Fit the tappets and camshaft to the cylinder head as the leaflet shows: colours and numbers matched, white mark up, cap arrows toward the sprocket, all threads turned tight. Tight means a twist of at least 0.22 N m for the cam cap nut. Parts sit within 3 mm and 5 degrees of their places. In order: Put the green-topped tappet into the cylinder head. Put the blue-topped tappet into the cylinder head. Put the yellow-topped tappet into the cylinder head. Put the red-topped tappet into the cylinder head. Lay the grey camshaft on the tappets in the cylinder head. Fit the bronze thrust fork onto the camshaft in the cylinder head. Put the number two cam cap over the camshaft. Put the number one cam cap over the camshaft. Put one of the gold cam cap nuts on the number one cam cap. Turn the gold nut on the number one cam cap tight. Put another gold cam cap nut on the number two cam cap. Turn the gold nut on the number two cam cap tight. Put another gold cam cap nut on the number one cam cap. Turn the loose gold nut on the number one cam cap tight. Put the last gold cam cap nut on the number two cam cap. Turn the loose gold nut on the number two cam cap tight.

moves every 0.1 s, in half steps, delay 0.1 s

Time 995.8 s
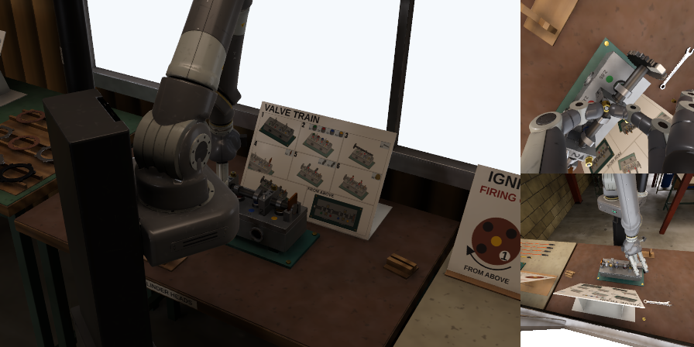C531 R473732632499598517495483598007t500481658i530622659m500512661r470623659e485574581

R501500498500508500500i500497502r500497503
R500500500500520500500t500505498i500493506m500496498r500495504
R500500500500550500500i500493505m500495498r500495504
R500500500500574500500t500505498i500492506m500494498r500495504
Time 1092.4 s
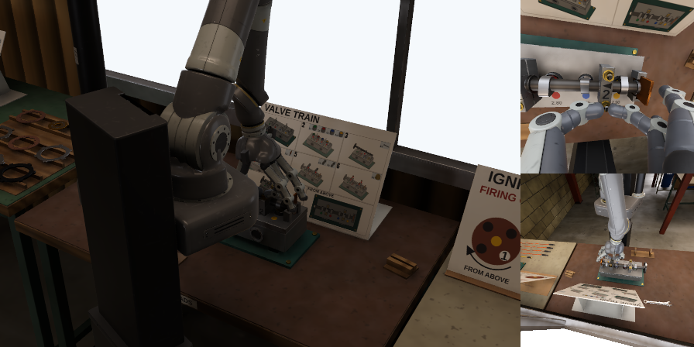C531 R501732614515598491587482454006t500483658i530595676m500512660r470595676e494571587

R500502500502412501500t500497500m500502500
R500500500500392500500t500496500m500504500
R500500500500390500500t500495500m500504500e486490493
R498500499500402500500t500498500i500507497m500505500r500507497
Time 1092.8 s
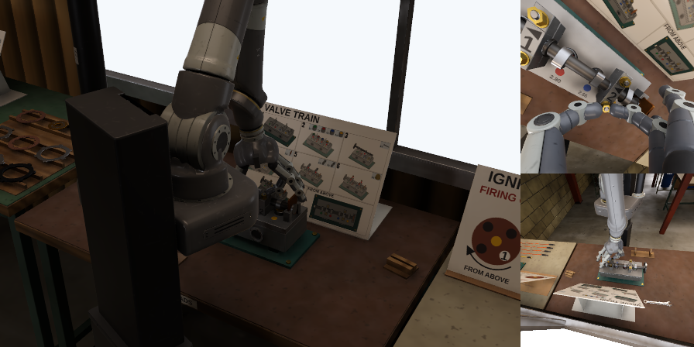C531 R501733614516599504595483525013t500479658i530595676m500515660r470595676e490569585

R498500499500416500500t500501500i500518490r500516491
R500498500500422500500i500520488m500502500r500517491e523496484
R501500498500418500500t500501500i500517488r500516490
R504500501502414501500i500513490r500514490
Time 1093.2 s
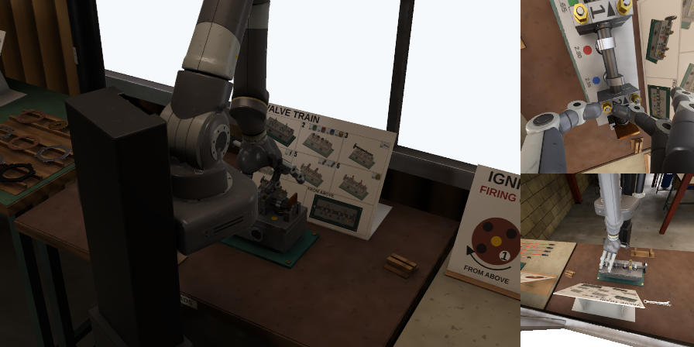C531 R500733614511599513561483578015t500480658i530615665m500518660r470612667e494568582

R502500501502406501500i500509493r500512491
R500498500502396501500
R500500500500420500500i500503498r500504496
R503500499500466500500
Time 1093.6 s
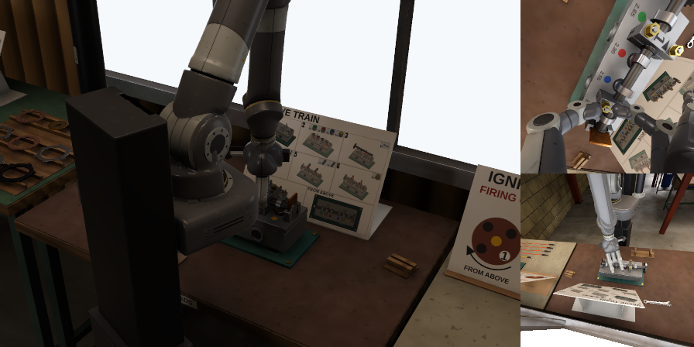C531 R500733614499599517494483598015t500479658i530625657m500518660r470623658e501569578

Rr500501499
hold
Rt500501500m500499500
R500500500500494500500t500505500m500495500
